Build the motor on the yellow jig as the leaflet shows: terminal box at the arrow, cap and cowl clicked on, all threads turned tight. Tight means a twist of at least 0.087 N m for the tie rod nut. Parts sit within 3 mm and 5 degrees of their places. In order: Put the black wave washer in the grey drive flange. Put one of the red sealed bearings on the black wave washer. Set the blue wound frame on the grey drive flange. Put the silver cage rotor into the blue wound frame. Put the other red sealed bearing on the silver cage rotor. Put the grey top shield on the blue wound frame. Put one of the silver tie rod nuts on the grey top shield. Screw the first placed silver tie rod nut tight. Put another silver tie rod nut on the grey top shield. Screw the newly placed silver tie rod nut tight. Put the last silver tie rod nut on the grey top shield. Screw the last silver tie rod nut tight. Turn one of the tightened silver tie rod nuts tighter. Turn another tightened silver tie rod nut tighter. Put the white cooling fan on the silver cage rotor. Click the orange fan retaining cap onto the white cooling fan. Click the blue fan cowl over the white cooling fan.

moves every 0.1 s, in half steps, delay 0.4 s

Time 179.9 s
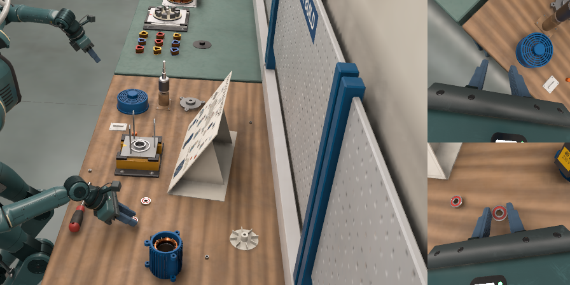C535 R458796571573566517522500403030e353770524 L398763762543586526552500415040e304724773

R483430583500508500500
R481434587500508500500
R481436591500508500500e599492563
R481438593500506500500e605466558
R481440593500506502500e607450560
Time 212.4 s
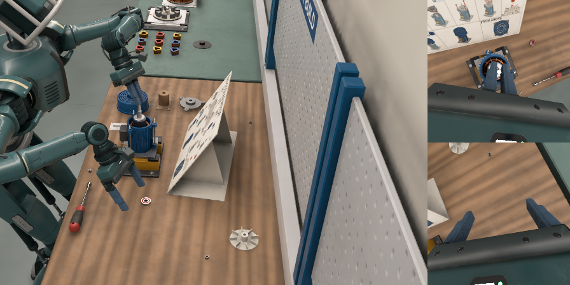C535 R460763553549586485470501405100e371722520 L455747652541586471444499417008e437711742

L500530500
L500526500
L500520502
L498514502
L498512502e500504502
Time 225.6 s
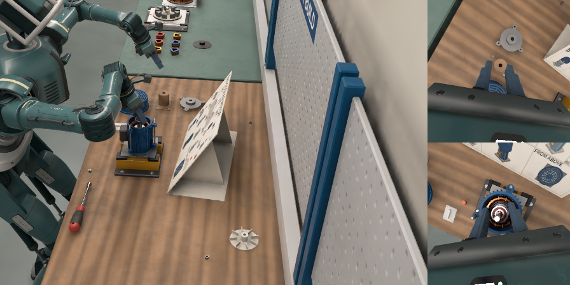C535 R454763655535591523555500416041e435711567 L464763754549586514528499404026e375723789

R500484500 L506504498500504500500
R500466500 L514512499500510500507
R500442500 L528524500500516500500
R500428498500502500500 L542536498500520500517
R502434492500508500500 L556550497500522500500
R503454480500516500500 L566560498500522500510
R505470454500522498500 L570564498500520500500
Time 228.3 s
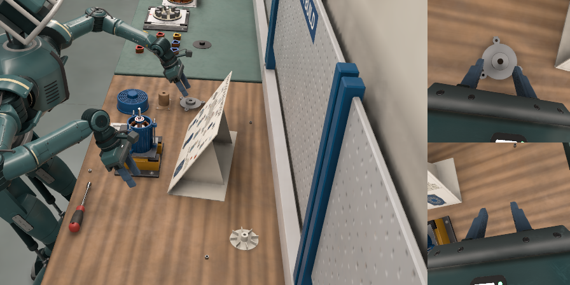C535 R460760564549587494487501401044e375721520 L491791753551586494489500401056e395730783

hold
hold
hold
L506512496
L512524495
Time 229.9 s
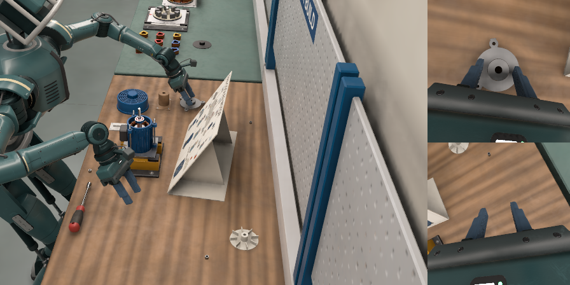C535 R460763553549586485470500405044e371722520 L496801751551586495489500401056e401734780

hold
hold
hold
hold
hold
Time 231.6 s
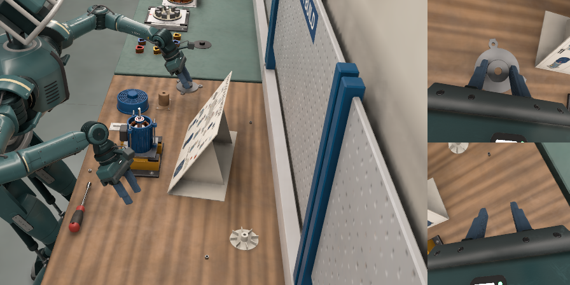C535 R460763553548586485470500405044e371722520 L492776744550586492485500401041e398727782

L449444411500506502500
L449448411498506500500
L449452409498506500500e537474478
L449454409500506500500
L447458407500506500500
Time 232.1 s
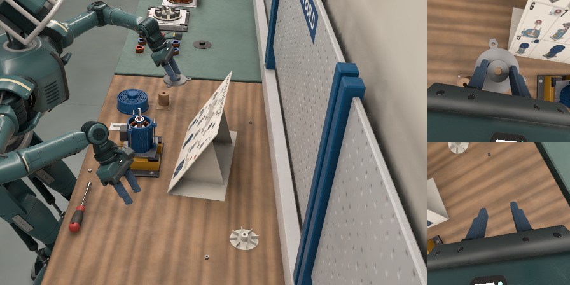C535 R460763553548586485470500405044e371722520 L480759723549586490479500402041e400723782

L445462407500506500500
L445466407500508500500
L445470405500508500500
L445476405500508502500
L447490411500508502500e554466433
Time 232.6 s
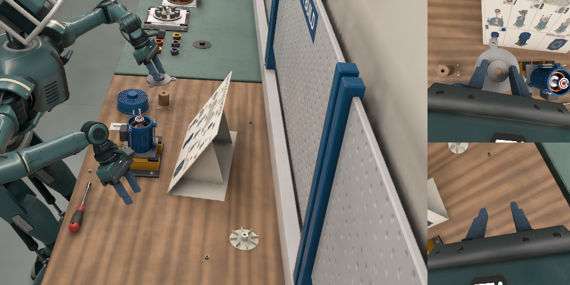C535 R460763553548586485470500405044e371722520 L466747699549586487474500403041e410717775

L454502421498510500500
L465512442498510500500
L478518461500508500500
L489512481
L496504494
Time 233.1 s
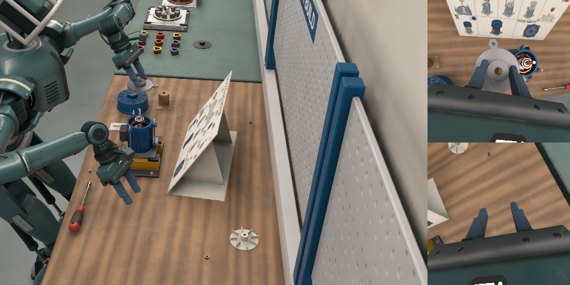C535 R460763553548586485470500405044e371722520 L452741675547587484468500405041e426709759

hold
hold
hold
hold
L502498500
hold
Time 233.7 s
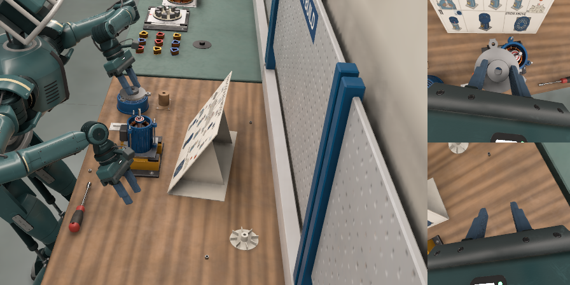C535 R460763553548586485470500405044e371722520 L448744668547586481463500407041e431708752

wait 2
L507500484
L516500465
L525502443
L530502434
L525506443
L516510461
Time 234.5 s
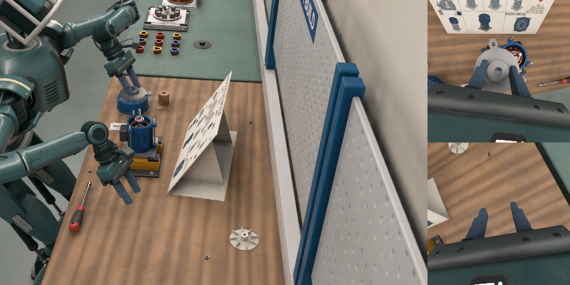C535 R460763553549586485470500405044e371722520 L449744666547586481463500407041e433708748

L507520480
L502528494
L500534500
L500534502
L498534500
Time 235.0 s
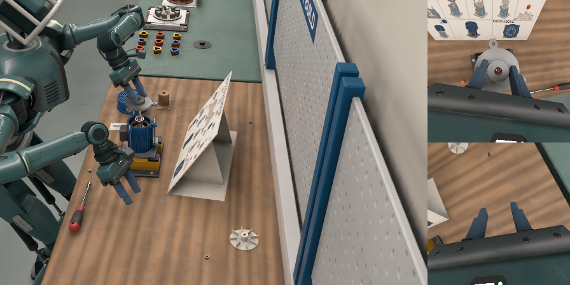C535 R460763553548586485470500405044e371722520 L455746652547586481463500407041e438708736

L500532500
L500524500
L500518500
L498514500e500502502
L498514500e500500502
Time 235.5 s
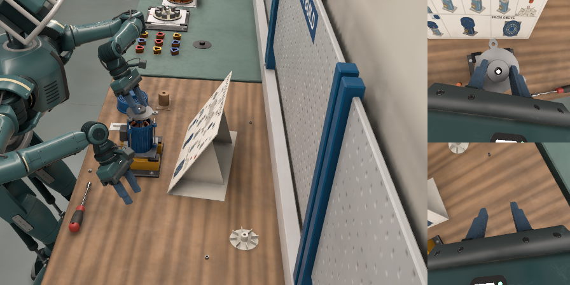C535 R460763553548586485470500405044e371722520 L455755652547586481463500407041e439713737

hold
hold
hold
hold
L500504500
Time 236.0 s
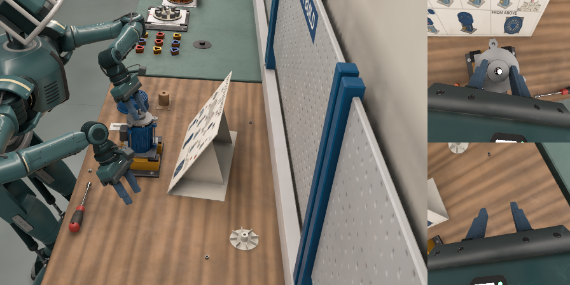C535 R460763553549586485470500405044e371722520 L455760652547586481463500407041e439715737

L500510500
L500512500
L500510500
L500506500
hold
hold
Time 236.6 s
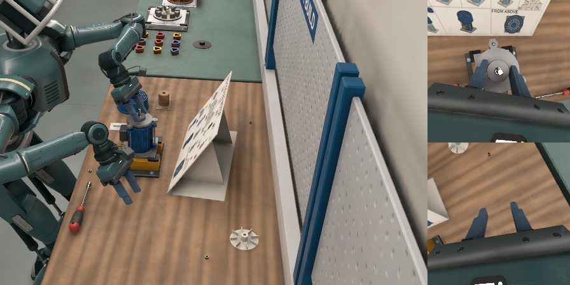C535 R460763553548586485470500405044e371722520 L455761652547586481463500407041e439716737

L500500500500500500500
hold
hold
hold
L500500500500500500515
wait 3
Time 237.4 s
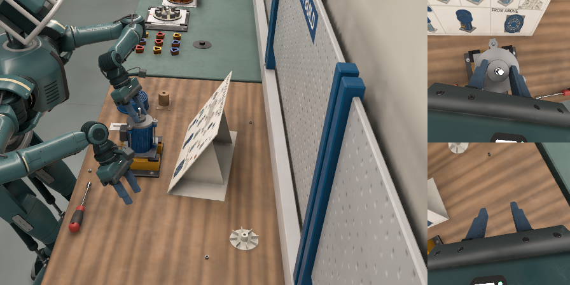C535 R460763553548586485470500405044e371722520 L455762652547586481463499407041e439716737

hold
hold
L500486500
L500470500
L500446500
L500428502
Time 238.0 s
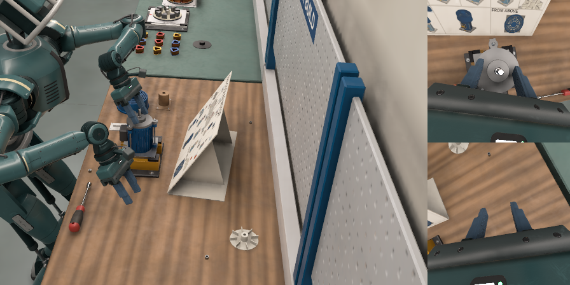C535 R460763553549586485470500405044e371722520 L455762652547586481463499407056e439716737

L500416500
L500418500
L500434500
L500456500
L502478500
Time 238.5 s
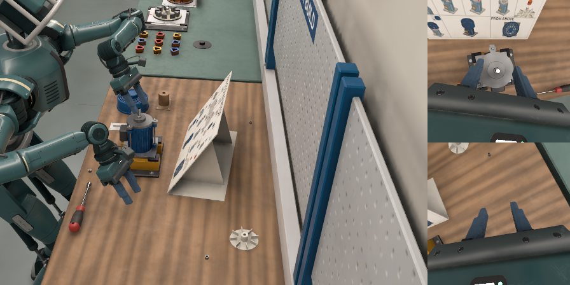C535 R460763553549586485470500405044e371722520 L455749652547586481463499407056e439711737

hold
hold
hold
B499502497
B498506487
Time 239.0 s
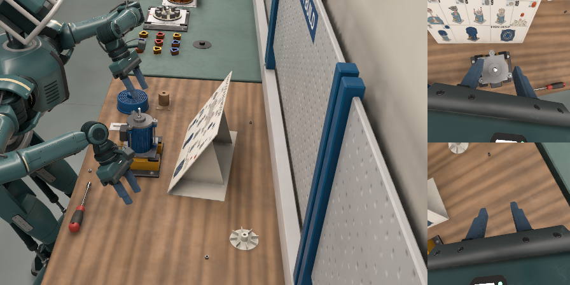C535 R460763553548586485470500405044e371722520 L455737652547586481463499407056e437703736

B495512472
B493519457
B491526445
B489530435
B488533429
B488534425
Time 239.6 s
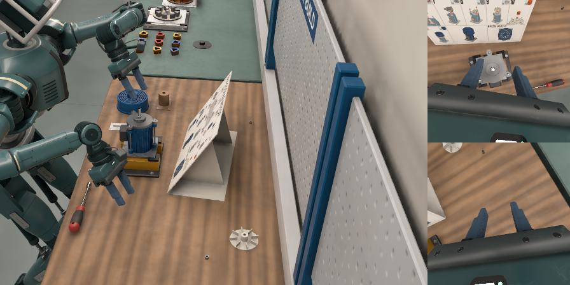C535 R454763550548586482464500407044e365722521 L454737650546586478458499409056e440703735

B489534425
B489533428
B490530435
B491525445
B493520457
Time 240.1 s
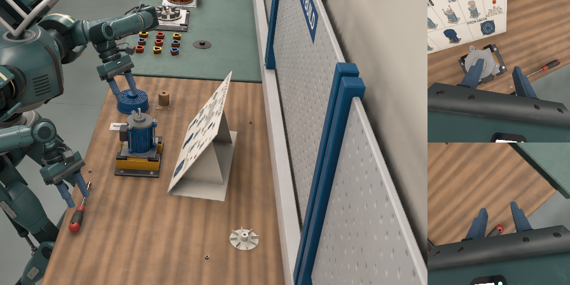C535 R420763546542586471443501418044e329722538 L445737642539586468437499422056e452703729

B495513470
B498507485
hold
hold
hold
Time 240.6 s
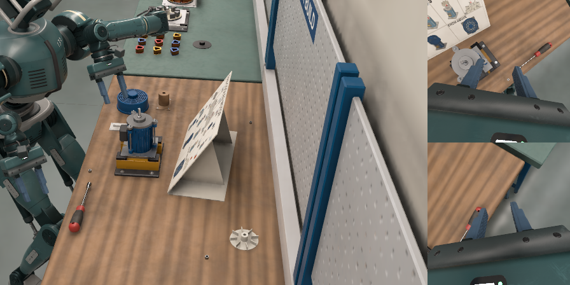C535 R393763548535586463427501432044e300722561 L437737638532586460423499437056e462703720

hold
hold
L513496511498496498500
L531490524496490496497
L554480541494488496500
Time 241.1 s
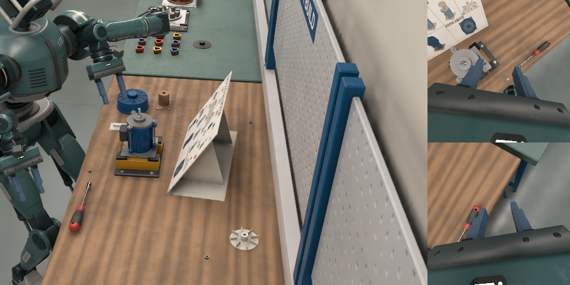C535 R391763548534586463426500433044e297722564 L436737637531586460422499438056e463703719

L573476554496490496496
L585474563496490498500
L588476567498490498497
L588476569498492496500
L588478569498492496497
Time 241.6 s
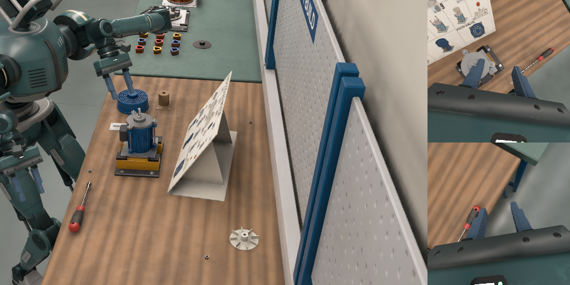C535 R391763548535586463426501433044e297722565 L445734643536584459426499433051e464704725

L590480567496492496500
L590482567498492498497e482514577
L590484569498494498500e478512571
L590484569498494496497e476512565
L592488571498492496500
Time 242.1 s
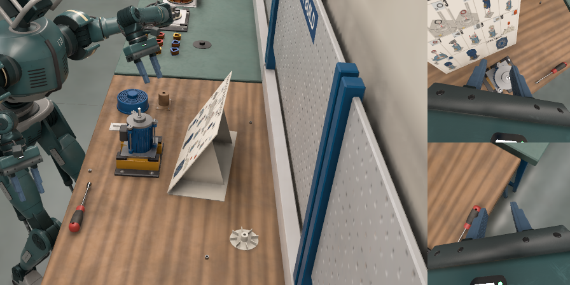C535 R391763548535586463426501433044e297722565 L468728661541582460431499427045e464708749

L592490569498492496497
L590494569498494498500
L590498569498494498497
L590500571498492496500
L590504569498492496497
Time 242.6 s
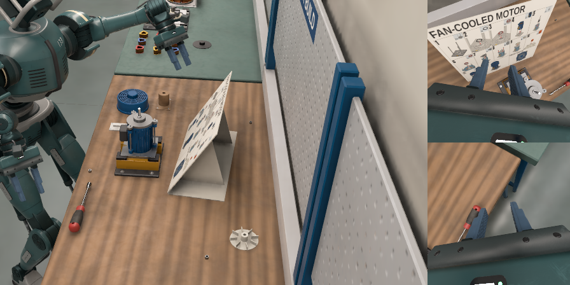C535 R391763548534586463426500433044e297722565 L494724681546580461436499423036e457713769

L590510569498492496500
L590518569496492496497
L588526569496492496500
L586534567498492496500
L583546563498492496500e498508504
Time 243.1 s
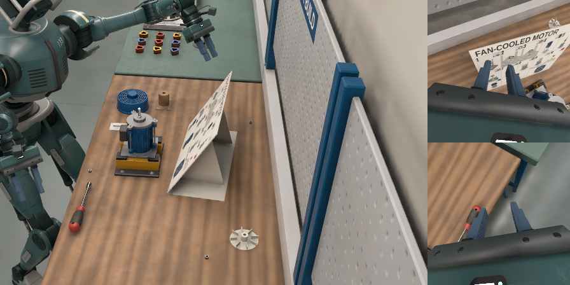C535 R391763548535586463426500433044e297722565 L516724698550578463440500420030e454715775

L577560556498492496500
L565574550498492494500
L554588541498492494500
L538600530498490496500
L525606519496492496500
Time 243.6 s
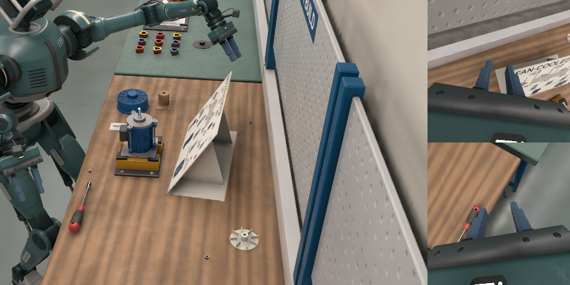C535 R391763548534586463426500433044e297722565 L539733716555576465446500416027e453719777

L514612509498494496500
L506614502
L500614498
L500612500
L500608500
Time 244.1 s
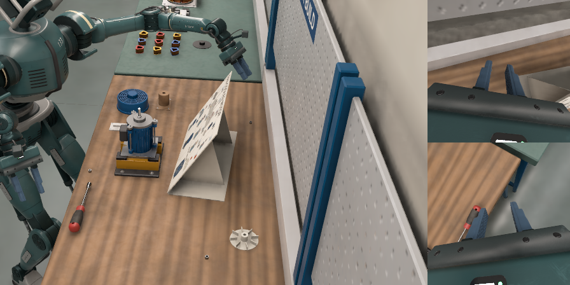C535 R391763548535586463426500433044e297723565 L550761724560573468453500412027e452727779

L500600500e509522484
L498576500
L498548500
L500524500
L500510500
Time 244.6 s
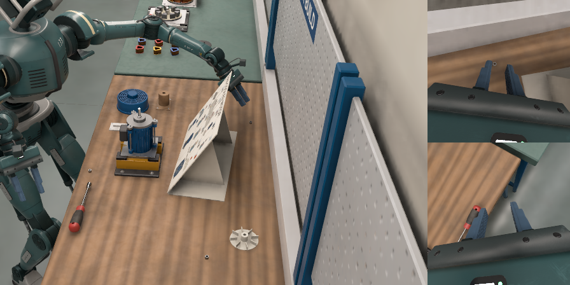C535 R391763548534586463426500433044e297723565 L550787724561573468453501412027e452733778

hold
hold
L506502498500504500500
L512508497500510500500
L518514495500516500500
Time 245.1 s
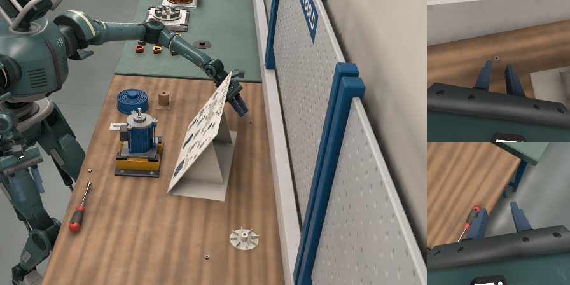C535 R391763548534586463426500433044e297722565 L550797724561573468453501412027e453736775

L522516495500520500500
L520516495500518500500
L516514495500514500500
L512514495
L512514493
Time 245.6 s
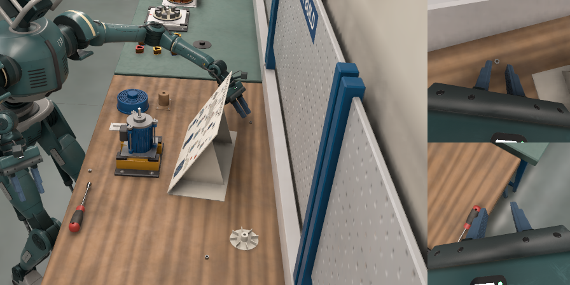C535 R391763548534586463426500433044e297722565 L554799724557573462444501417027e455739771

L510516493500500500500
L508516492
L506510496
hold
hold
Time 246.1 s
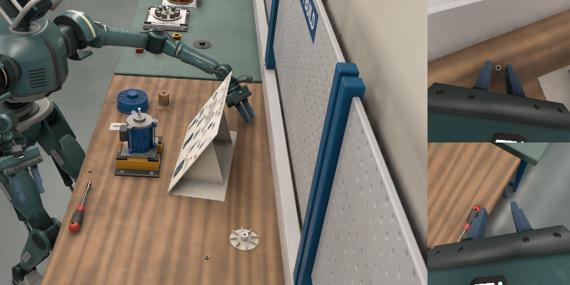C535 R391763548534586463426500433044e297722565 L557803722554573459439501421027e457742765

L500500500500500500473
hold
hold
hold
hold
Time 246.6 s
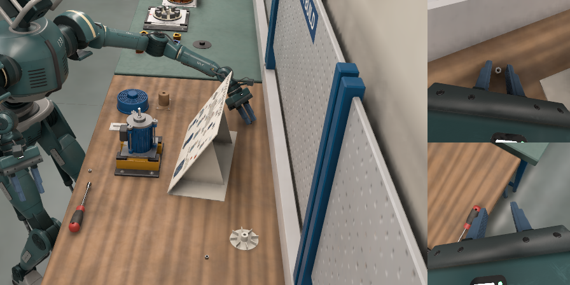C535 R391763548534586463426500433044e297722565 L558804721554573459439501421027e458744762

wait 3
L500486500
L500468500
L500448502
L500438500
L500446500
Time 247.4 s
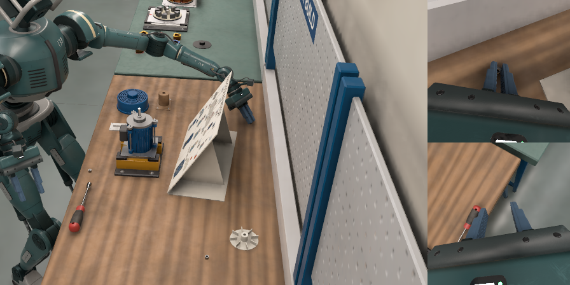C535 R391763548534586463426500433044e297722565 L558804721554573459439501421009e458744762

L500462500
L500480500
hold
hold
hold
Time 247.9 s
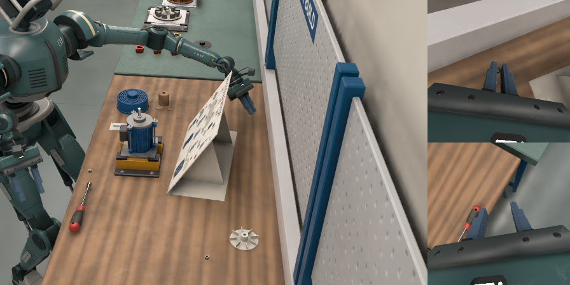C535 R391763548534586463426500433044e297722565 L558792721554573459439501421009e458738766

B500499502
B500497506
B500493511
B500489517
B500485524
B501482530
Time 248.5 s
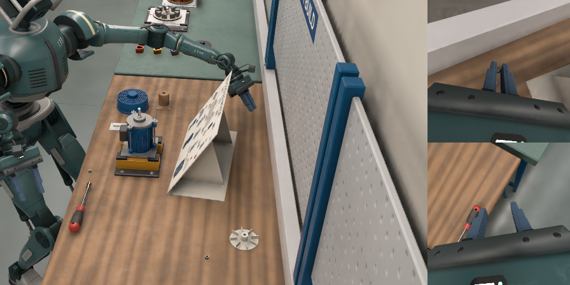C535 R391763548535586463426500433044e297722564 L558790722554573459439500421009e457737767

B501479535
B501476540
B501473546
B501470550
B501468554
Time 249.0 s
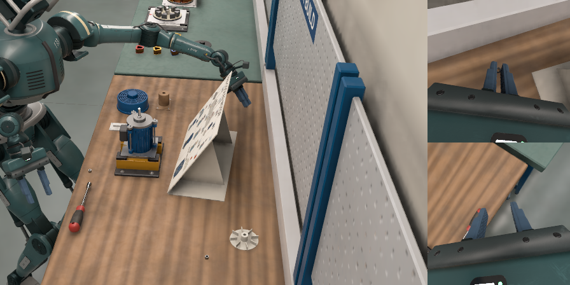C535 R399763546537586466432500427044e306722552 L551790733558573463446500416009e445737770

B502466557
B502464560
B502462563
B502461565
B502460567
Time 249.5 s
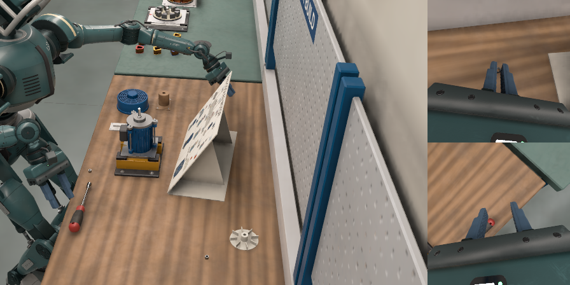C535 R415763544542586472444500417044e320722537 L536790752563573473460500408009e427737772

B502460567
B502460567
B503460567
B503461566
B502462565
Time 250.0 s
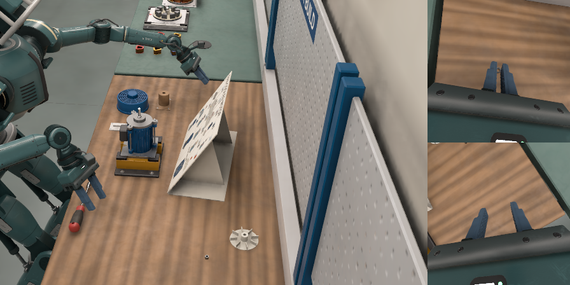C535 R439763545548586483465500406044e348722516 L508790775567573488482500402009e398737770

B502463562
L500500502 B502464560
B501466557
B501468553
B501471549
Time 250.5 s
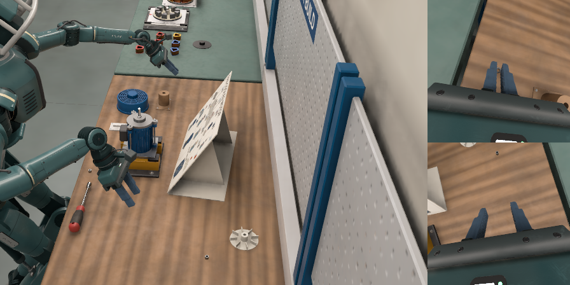C535 R465763553551586496491500400044e388722501 L471790793568573506509500400009e364737758

B501474544
B501477539
B501479534
B500483529
B500486523
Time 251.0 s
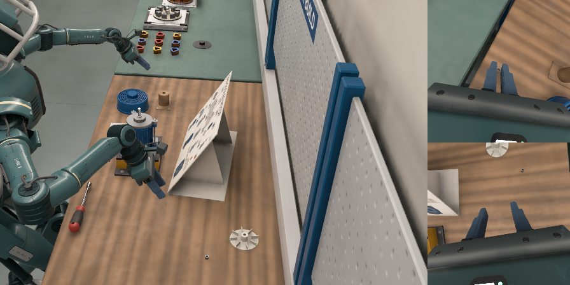C535 R481763562551586505509500400044e412722497 L444790800566573518526500404009e347737747

B500490516
B500494510
hold
hold
hold
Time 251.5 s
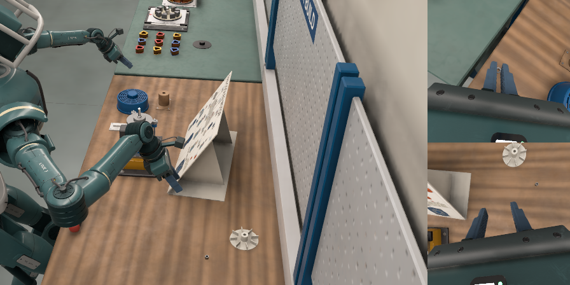C535 R491763570550586511521500402044e429722497 L425790801563573526538500407009e336737737

hold
L505494484500504500500
L510486464500508500500
L517476439500512500500
L522468421500512500500
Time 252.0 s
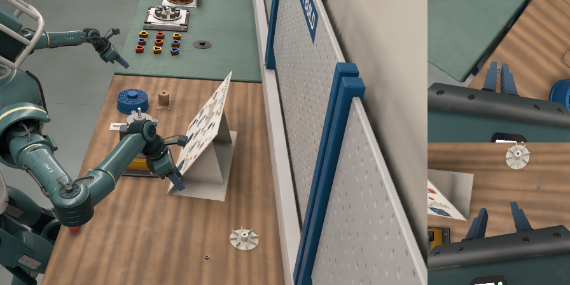C535 R492763571549586512523500403044e432722497 L423790801563573527539500408009e334737736

L525466405500510500500
L528464399500508500500
L530462399498508500500
L530464399498508500500
L530464397498508500500
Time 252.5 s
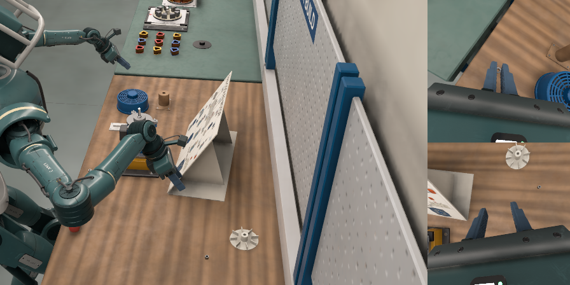C535 R492763571549586512523500403044e432722497 L426785790565573523533501406009e329734736

L530464397500506500500
L530464399500506500500
L530466399500506500500
L530466397500508500500e530490502
L530466397e534486502
